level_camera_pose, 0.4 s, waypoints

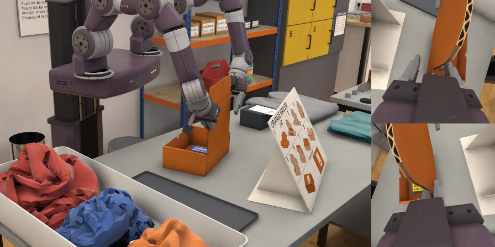R 95 550 1499, 27 71 65, 92 0 -38, 8. L 165 549 1666, -28 71 -65, -92 -1 39, 62. Base. Camera 731, 1 34 94, 100 -3 0
R524638625527571565592500462008 L541637666472571435408499539062 B500500500

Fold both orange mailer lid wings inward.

R524638625528571565592499462000 L544632670471571436408499540062
